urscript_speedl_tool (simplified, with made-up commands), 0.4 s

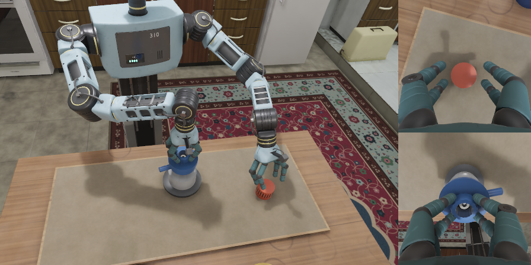R -2 712 561, 0 100 0, -98 0 -22, 26, tips 20 -21 130, 19 21 131, -19 22 131, -19 -23 131. L 296 781 523, 21 88 -43, -90 0 -44, 62, tips 19 39 131, 19 -39 131, -19 -39 131, -19 39 131. Base. Camera 883, 5 73 68, 100 -7 0

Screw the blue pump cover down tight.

right: speedl(in_tool([0.000, 0.000, 0.000, 0.01, -0.01, 0.17]), a=5)
right: rq_move(163)
right: set_thumb([-0.002, -0.032, 0.004])
right: set_index([0.000, 0.042, 0.006])
right: set_middle([0.000, 0.039, 0.006])
right: set_ring([0.000, -0.038, 0.006])
left: speedl(in_tool([0.000, 0.000, 0.000, 0.00, 0.00, 0.00]), a=5)
left: rq_move(112)
left: set_thumb([0.000, 0.000, 0.000])
left: set_index([0.000, 0.000, 0.000])
left: set_middle([0.000, 0.000, 0.000])
left: set_ring([0.000, 0.000, 0.000])
set_base([0.000, 0.000, 0.000])
